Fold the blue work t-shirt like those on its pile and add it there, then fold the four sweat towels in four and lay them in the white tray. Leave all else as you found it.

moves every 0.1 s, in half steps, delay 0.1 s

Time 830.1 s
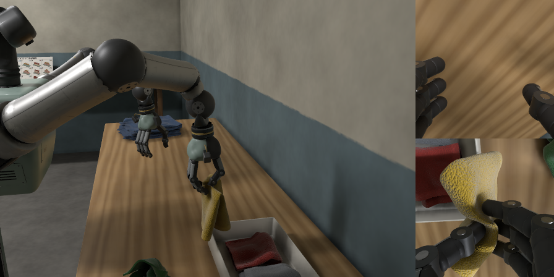C517 R503611496507600501402507480006t500492643i523507644m500515647r477507645e462522433 L451620607517598504567485573079t500549645i523452647m500452647r477452647e379539644

R514500455
R516500454
R514500455
R515500457
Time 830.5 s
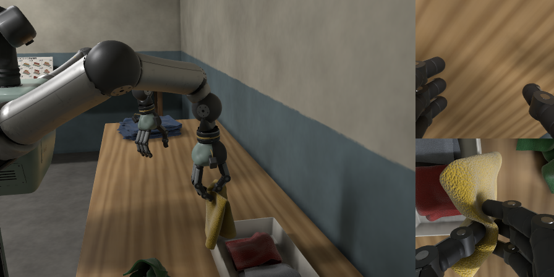C517 R507611486506600501402506480006t500492643i523507644m500515647r477507645e461522427 L451620607517598504567485573079t500549645i523452647m500452647r477452647e379539644

R517500456499500503500
R518502455
R520502454499500503500
R521504451
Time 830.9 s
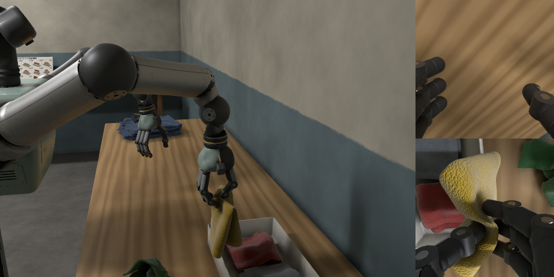C517 R511611477504600501402505479006t500492643i523507644m500515647r477507645e460523422 L451620607517598504567485573079t500549645i523452647m500452647r477452647e379539644

R521506451499502503500e495500489
R521508451
R522506453499500503500
R519508456
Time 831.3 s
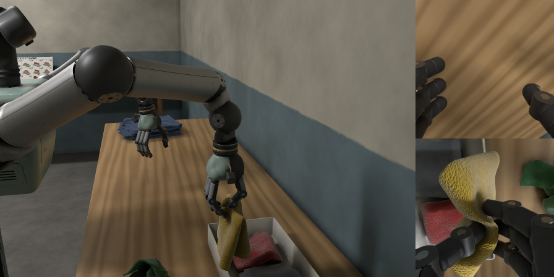C517 R516612466502600501402502480006t500492643i523507644m500515647r477507645e459524419 L451620607517598504567485573079t500549645i523452647m500452647r477452647e379539644

R518510462499500503500
R518512472498500504500
R519514481497500507500
R528518496498502508500
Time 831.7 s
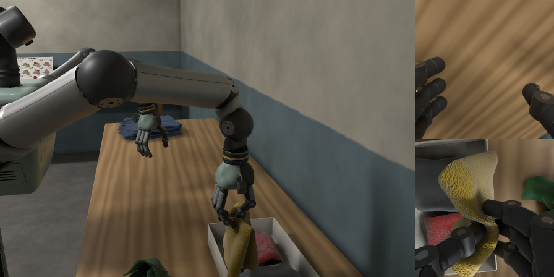C517 R521615459499600500402499479006t500492643i523507644m500515647r477507645e460526419 L451620606517598504567485573079t500549645i523452647m500452647r477452647e379539644

R538524507498502511500
R538530511496500512500
R533534510497500509500
R523540506497500507500
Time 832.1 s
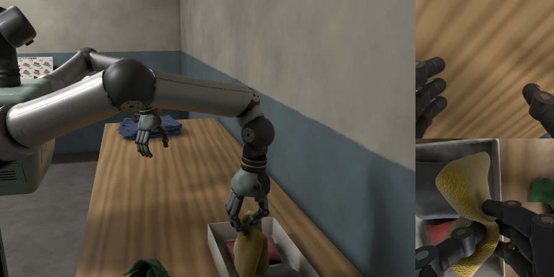C517 R529620460490600498403490480005t500492642i523507644m500516648r477507645e466531432 L451620607517598504567485573079t500549645i523452647m500452647r477452647e379539644

R516544502500500504500
R513546501500500500500
R513544501501500494500
R517538504502500492500
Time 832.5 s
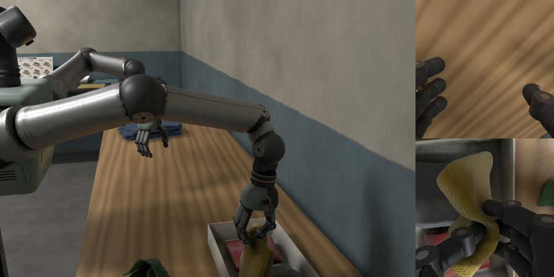C517 R533630461488599497403488479005t500493642i523507644m500516648r477507645e470539441 L451620607517598504567485573079t500549645i523452647m500452647r477452647e379539644

R524530504502500489500
R532526505503500486500
R538524507503502486500e507530500
R539524508503502486500e507536500
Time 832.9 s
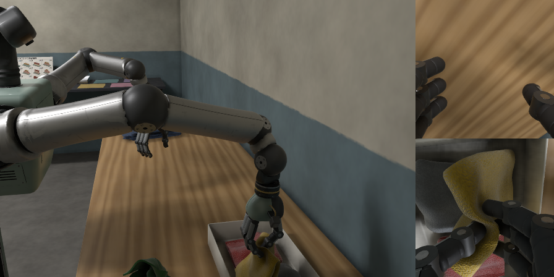C517 R539637462497600499402496479006t500492642i523507644m500516647r477507645e472544440 L451620607517598504567485573079t500549645i523452647m500452647r477452647e379539644

R533528507503500486500e507538500
R530530506503500486500e506536494
R529534505503500486500e505536497
R527536504503500486500
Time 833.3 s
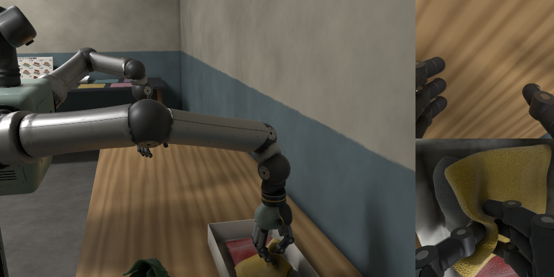C517 R547643464506600501402506480006t500492643i523507644m500515647r477507645e473552441 L451620607517598504567485573079t500549645i523452647m500452647r477452647e379539644

R525536505503500486500
R522532505502500489500
R517528504502500492500t500512494
R511520502501500494500
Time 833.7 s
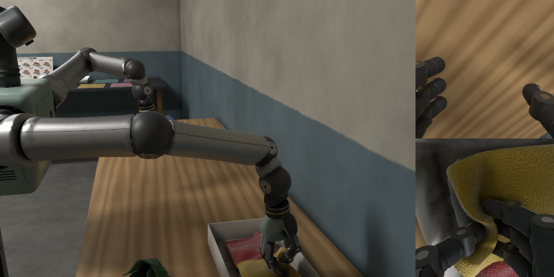C517 R553650465514599503403515480006t500492643i523507644m500515647r477507645e474558440 L451620607517598504567485573079t500549645i523452647m500452647r477452647e379539644

R507516500501500494500
hold
R500504500
hold
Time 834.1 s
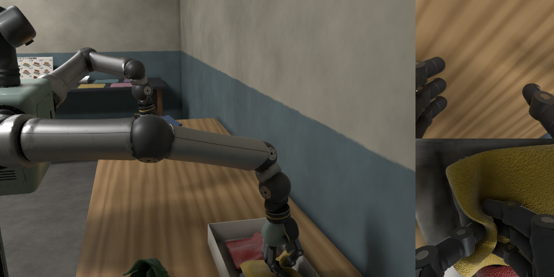C517 R554653465517598503404517480006t500492643i523507644m500515647r477507645e474560440 L451620607517598504567485573079t500549645i523452647m500452647r477452647e379539644

hold
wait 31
R499500498t500510495i500498499m500490496r500498499
R499498498t500503499i500502501m500493498r500501501
R499498498t500492501i500509502m500500499r500508501
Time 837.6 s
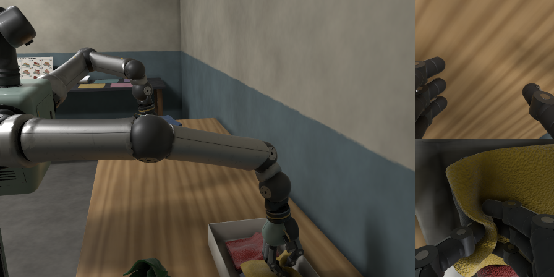C517 R555652465517598503404517480006t500492643i523507644m500515647r477507645e474560440 L451620607517598504567485573079t500549645i523452647m500452647r477452647e379539644

R500498500t500493502i500506503m500498500r500506502
R500498500t500490501i500509502m500501499r500509501
R500498500t500494501m500500499r500505501
R500496500t500491501i500510501m500504500r500506501
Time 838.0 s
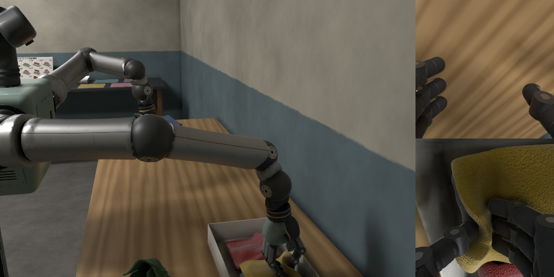C517 R555652466517598503404518480015t500483645i523514646m500516646r477515646e474560440 L451620607517598504567485573079t500549645i523452647m500452647r477452647e379539644

R500496500t500498500i500507501m500503500r500502500
R502496499t500496500i500510500m500506500r500504500
R502494499t500499500i500507500r500502500
R502490499501500497500t500496500i500509500m500507500r500505500
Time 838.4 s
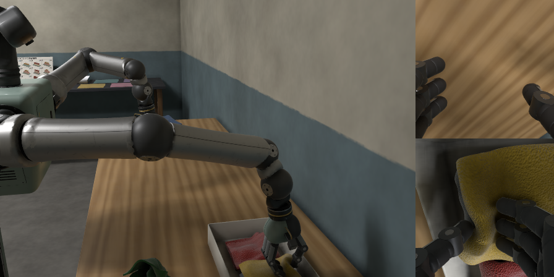C517 R556651466517598503404518480024t500478645i523522646m500520646r477519647e474560441 L451620607517598504567485573079t500549645i523452647m500452647r477452647e379539644

R502486499503500493500t500498500i500506500r500503500
R502482499503500491500t500495500i500507500m500508500r500505500
R503474501503500491500t500498500i500502500m500503501r500503500
R501464502502500492500t500495500m500503501r500505500
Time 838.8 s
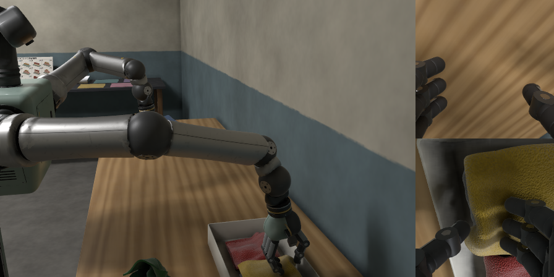C517 R557647466522597505405523480034t500475645i523530646m500527646r477523647e473557437 L451620606517598504567485573079t500549645i523452647m500452647r477452647e379539644

R497456499501500490500t500497500i500497500m500499500r500503500
R491442494502500489500t500494500i500501500m500502500r500505500
R484432482502500492500t500498500i500499500m500500499r500502500
R478430469502500496500t500496500i500503500m500504500r500504500
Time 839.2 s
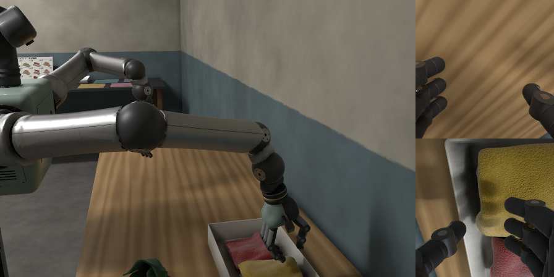C517 R556636465529595506407530480040t500470645i523529646m500528647r477528647e471551429 L451620607517598504567485573079t500549645i523452647m500452647r477452647e379539644

R473432458t500499500i500501500m500501500r500501500
R469438444499500503500t500495500i500504500m500504500r500504500
R466442436t500498500i500501500m500501500r500501500
R465452432499500506500t500496500i500504500m500504500r500504500
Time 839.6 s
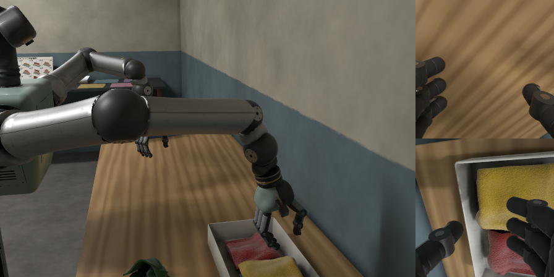C517 R550622455530595506407530480046t500468645i523531646m500531646r477531647e465542416 L451620607517598504567485573079t500549645i523452647m500452647r477452647e379539644

R467462431499500506500t500493500i500506500m500507500r500507500
R473470432499500506500t500490500i500510500m500510500r500510500
R476474437499500506500t500488500i500511500m500511500r500511500
R481480448499500506500t500488500i500511500m500511500r500511500
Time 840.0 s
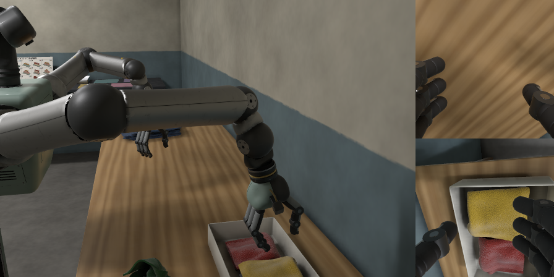C517 R544614440526596506406527480060t500461645i523538647m500539647r477539647e459538406 L451620606517598504567485573079t500549645i523452647m500452647r477452647e379539644

R487486461499500506500i500508500
R492492481
hold
hold
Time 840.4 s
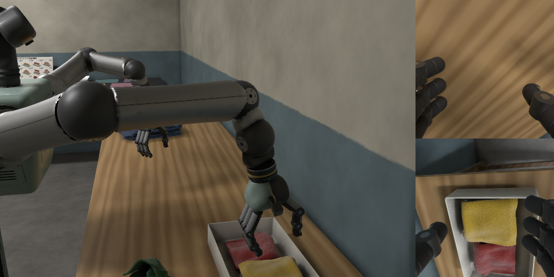C517 R541611433523597505405524480079t500451645i523548647m500547647r477547647e456537402 L451620606517598504567485573079t500549645i523452647m500452647r477452647e379539644

hold
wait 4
B498503500
R497502499 B494512499
B488524499
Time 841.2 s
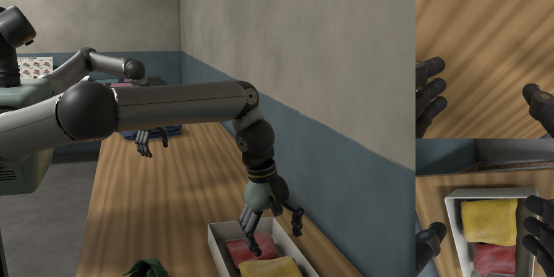C517 R541612434523597505405524480079t500451645i523548647m500548647r477547647e456537403 L451620607517598504567485573079t500549645i523452647m500452647r477452647e379539644

B481536499
B476545499
B473551498
B473553498
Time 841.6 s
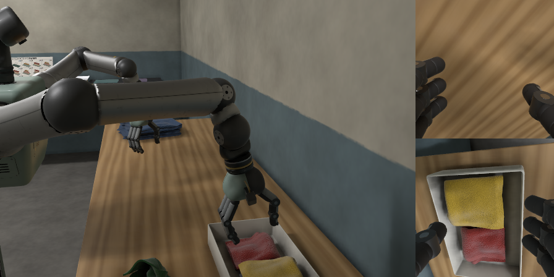C517 R528611448523597505405524480079t500451645i523548647m500548647r477547647e445537414 L439620621517598504567485573079t500549645i523452647m500452647r477452647e369539657

B473552498
B475548498
B478542498
B483533499
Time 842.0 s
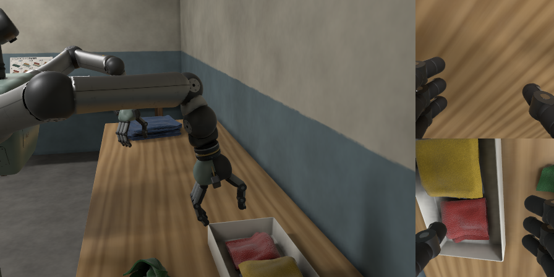C517 R512611466524597505405524481079t500451645i523548647m500548647r477547647e428537434 L423620640517598504567485572079t500549645i523452647m500452647r477452647e353539676

B489521499
B495509500
hold
hold
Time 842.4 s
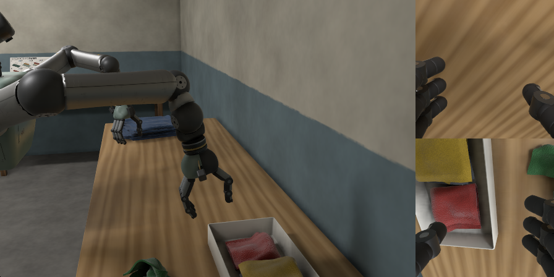C517 R506611473524597505405524481079t500451645i523548647m500548647r477547647e421537443 L418620647518598504568485572079t500549645i523452647m500452647r477452647e346539685

hold
hold
hold
hold
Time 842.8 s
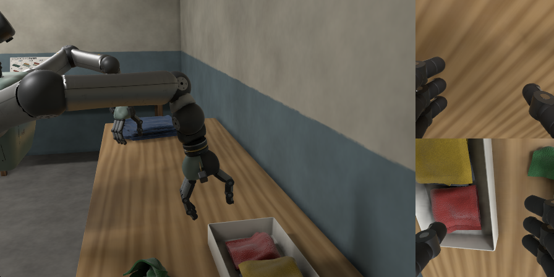C517 R506611472523597505405524481079t500451645i523548647m500548647r477547647e421537442 L418620646517598504568485572079t500549645i523452647m500452647r477452647e346539685

R499500498
hold
hold
R491500497499496498500t500502500i500499500m500498500r500499500
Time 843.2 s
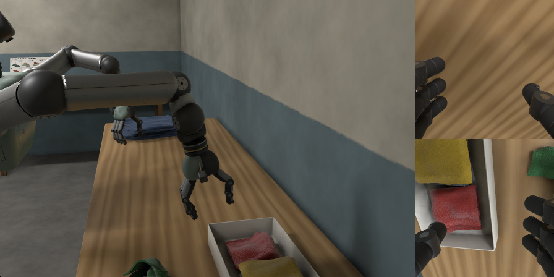C517 R506612472523597505405524481079t500451645i523548647m500548647r477547647e421537442 L418620646517598504568485572079t500549645i523452647m500452647r477452647e346539685

R482500495499490498500t500506500i500495500m500495500r500496500
R472500490496484498500t500509500i500492500m500492500r500492500
R465500487495480496500t500511500i500489500m500490500r500490500
R459502484495476496500i500489500m500489500r500489500
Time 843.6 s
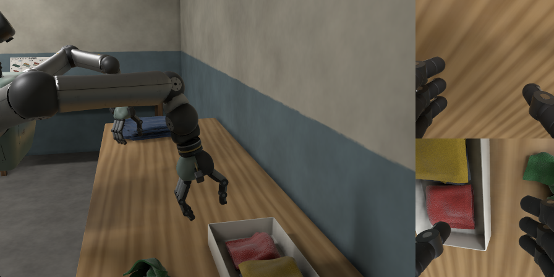C517 R502612471525597505407525472068t500456645i523542647m500542647r477542647e418537438 L418620646517598504568485572079t500549645i523452647m500452647r477452647e346539685

R453502483493470497500t500508500i500488500m500488500r500488500
R449506483492468495500t500509500i500495500m500495500r500495500
R448506486494468494500t500505500i500495500m500495500r500495500
R448506486493468497500t500506500i500496500m500497500r500496500
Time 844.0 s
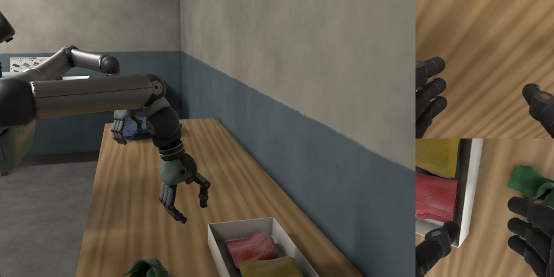C517 R492613467527596506417526451048t500466645i523532647m500531647r477532647e410539429 L418620646517598504568485572079t500549645i523452647m500452647r477452647e346539685

R451506487493470497500t500503499i500498500r500497500
R451510487492468495500t500509498i500495499m500495499r500494499
R449510488492468495500t500502500i500499500m500499500r500499500
R450510489493470497500
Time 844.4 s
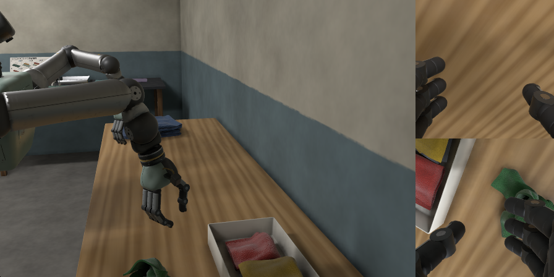C517 R481615464528596507432525431038t500472644i523527646m500527646r477527647e401543420 L418620646517598504568485572079t500549645i523452647m500452647r477452647e346539685

R453510490495468496500e464518473
R454510492494468494500r500501500
R452512493491470494500t500499500
R452516493491470494500
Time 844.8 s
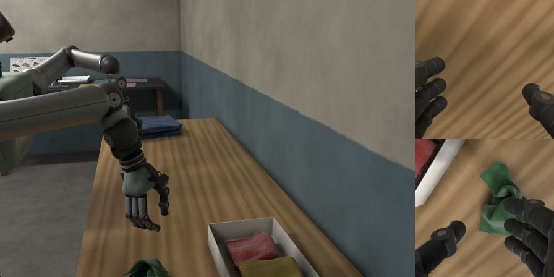C517 R471617462530595509451523416039t500471645i523528647m500528647r477528647e393548413 L418620646517598504568485572079t500549645i523452647m500452647r477452647e346539685

R456518495492470491500
R455522496493470490500
R453524497493470490500
R454528499492470491500
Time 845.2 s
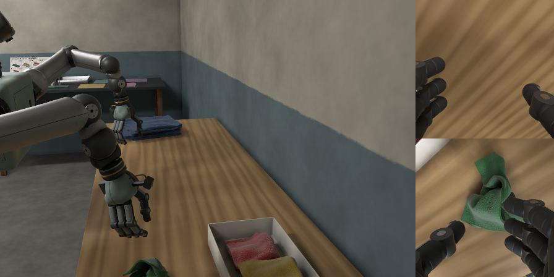C517 R462621461535593510473520406040t500470645i523528647m500528647r477528647e383557407 L418620646517598504568485572079t500549645i523452647m500452647r477452647e346539685

R454532499491470489500
R453536502492470488500
R453538502493470490500e442542488
R455538501492472491500e444526491
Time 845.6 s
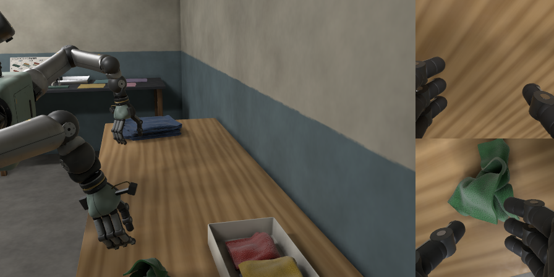C517 R452629461540591513497515401040t500470645i523528647m500528647r477528647e372569404 L418620646517598504568485572079t500549645i523452647m500452647r477452647e346539685

R455540501492472491500e441520493
R462534503493474490500
R469530503495478492500
R476524504497484495500
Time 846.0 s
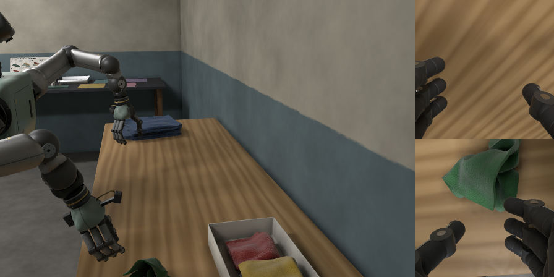C517 R444637462543589516518509402040t500470645i523528647m500528647r477528647e360574402 L418620646517598504568485572079t500549645i523452647m500452647r477452647e346539685

R482516502498490497500
R489508502499494498500
hold
hold
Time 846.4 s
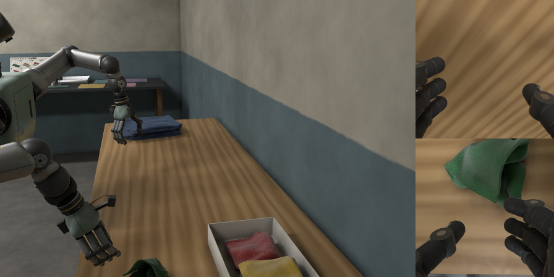C517 R441640462544588518525507404040t500470645i523528647m500528647r477528647e354577402 L418620646517598504568485572079t500549645i523452647m500452647r477452647e346539685

hold
R499500498503504501500t500504500i500496500m500497500r500496500
R500500496505510504500t500503500i500498500m500499500r500498500
R500500496508514505500t500509498i500496499m500496499r500495499
R500498496512518507500t500502500i500498500m500498500r500498500
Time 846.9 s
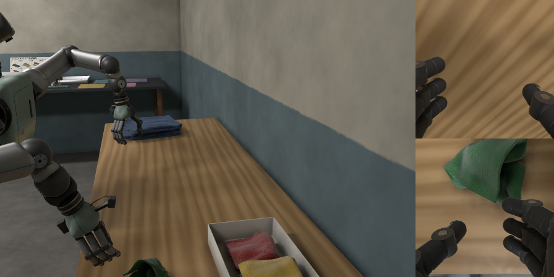C517 R441640462543588518522509403036t500472645i523526647m500526647r477526647e354577402 L418620646517598504568485572079t500549645i523452647m500452647r477452647e346539685

R497498492515522509500t500505499i500497500m500497500r500497500
R497498492517526511500t500499500i500500501m500499500r500500501
R499498491517528511500
R500498493518528510500i500501500r500501500
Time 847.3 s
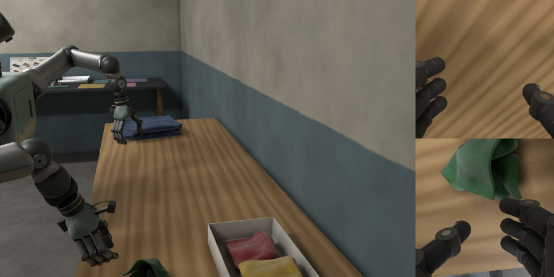C517 R441639461540589520505520402030t500476644i523523647m500524646r477523647e353577402 L418620646517598504568485572079t500549645i523452647m500452647r477452647e346539685

R500498493518530510500e494510502
R500498493518530510500
R500498493518528510500
R498500494517528511500
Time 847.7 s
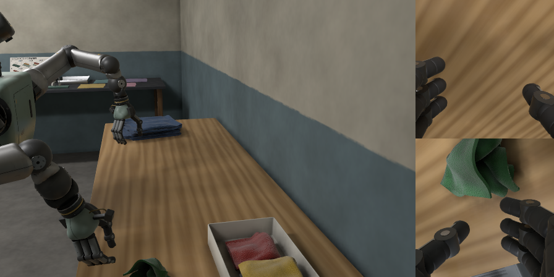C517 R441639459538589524482533407031t500475644i523524647m500524646r477524647e352578402 L418620646517598504568485572079t500549645i523452647m500452647r477452647e346539685

R500500493517528511500
R501500494519528511500
R501500494518528510500
R501500494517528511500e493508500
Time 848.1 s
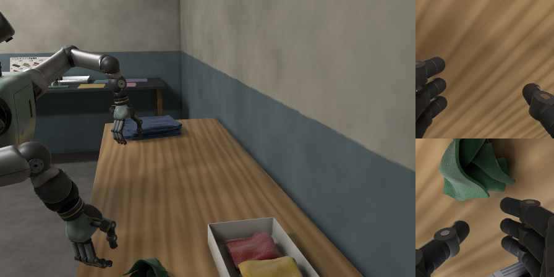C517 R442639458536589528460543419031t500475644i523524647m500524646r477524647e351578402 L418620646517598504568485572079t500549645i523452647m500452647r477452647e346539685

R500500496517528511500
R500498496518528510500
R500500496518528510500
R500500496518528510500e495512503
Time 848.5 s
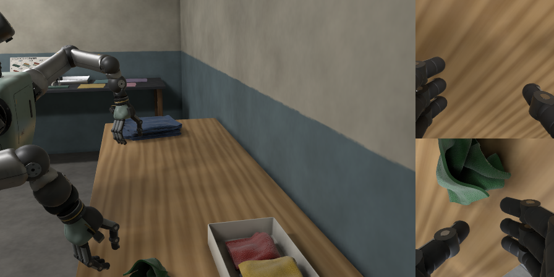C517 R442638457536587533440548436031t500475644i523524647m500524646r477524647e350580402 L418620646517598504568485572079t500549645i523452647m500452647r477452647e346539685

R500500496518528512500
R501500497518528512500
R501500497517528511500
R499502498517528511500
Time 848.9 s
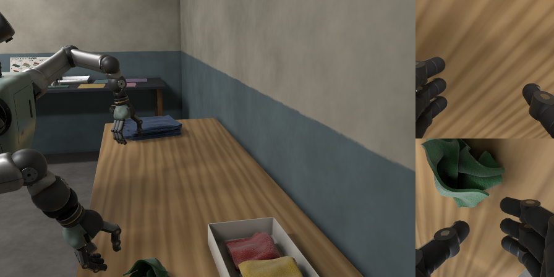C517 R442638456536586537424550458031t500475644i523524647m500524646r477524647e349581403 L418620646517598504568485572079t500549645i523452647m500452647r477452647e346539685

R499502498516528514500
R501502497515526516500
R502502499515526516500e510504501
R502502499514526517500
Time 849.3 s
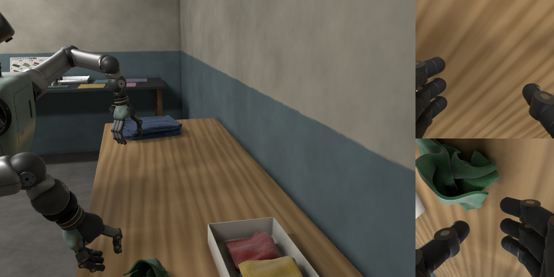C517 R443639455535585540413545481031t500475644i523524647m500524646r477524647e348581403 L418620646517598504568485572079t500549645i523452647m500452647r477452647e346539685

R501502497514528517500
R502504499515528516500e505482497
R503504501515526516500
R503504501515526516500
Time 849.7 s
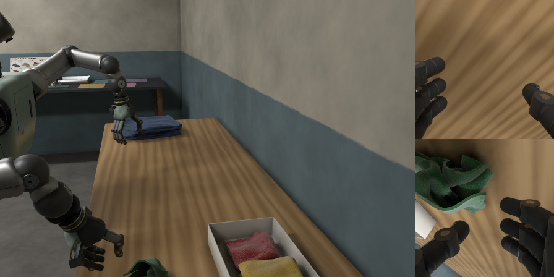C517 R443639455532585543406534504031t500475644i523524647m500524646r477524647e350580402 L418620646517598504568485572079t500549645i523452647m500452647r477452647e346539685

R502504499515526516500
R503506501515528516500
R504506500514528517500
R503506501514526517500
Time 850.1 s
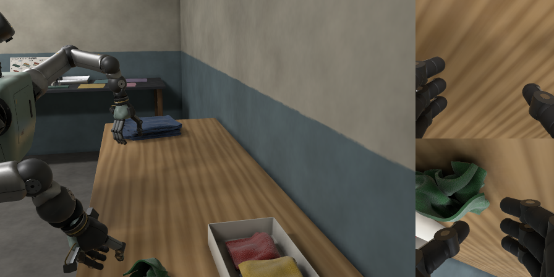C517 R444640455530583546406520527031t500475644i523524647m500524646r477524647e351579402 L418620646517598504568485572079t500549645i523452647m500452647r477452647e346539685

R503508501515526516500
R503508501515526516500e501510502
R504506502515526516500
R506508501515528516500
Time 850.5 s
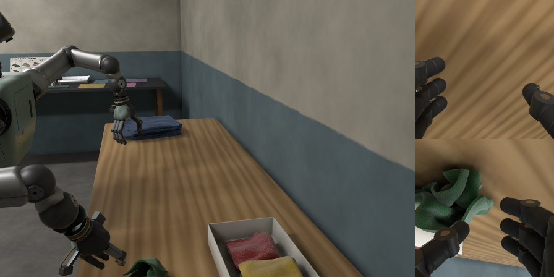C517 R445642456529582550412503547031t500475644i523524647m500524646r477524647e352579402 L418620646517598504568485572079t500549645i523452647m500452647r477452647e346539685

R506510501515528516500
R504508502514526517500
R505508504514526517500
R505510504515528516500
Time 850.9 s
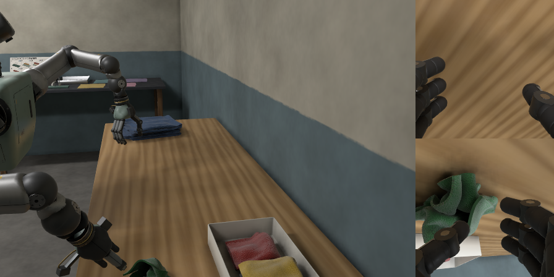C517 R447644456529580553424486563031t500475644i523524647m500524646r477524647e353579402 L418620646517598504568485572079t500549645i523452647m500452647r477452647e346539685

R504510502515528516500
R504508502514526515500
R503508505513522513500
R502506503509518511500
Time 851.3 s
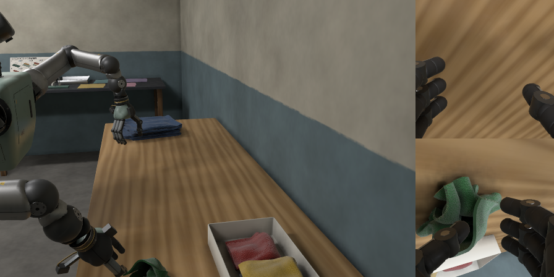C517 R448646457530577556441469575031t500475644i523524647m500524646r477524647e354580402 L418620646517598504568485572079t500549645i523452647m500452647r477452647e346539685

R501506502508514509500
R501504502506510506500
Re502494499
hold
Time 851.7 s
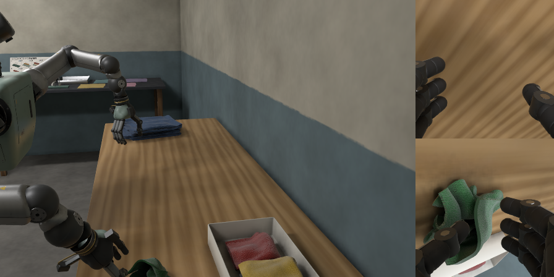C517 R449647457531576557452460578031t500475644i523524647m500524646r477524647e354580402 L418620646517598504568485572079t500549645i523452647m500452647r477452647e346539685

R498500501500500500500
hold
hold
R498504501
R500508504e506490498
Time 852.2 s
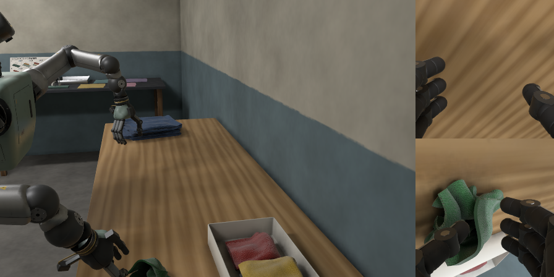C517 R449647458531576557453460579031t500475644i523524647m500524646r477524647e354579402 L418620646517598504568485572079t500549645i523452647m500452647r477452647e346539685

R503512508e512480497
R503514512
R505518518
R507520522e523482499
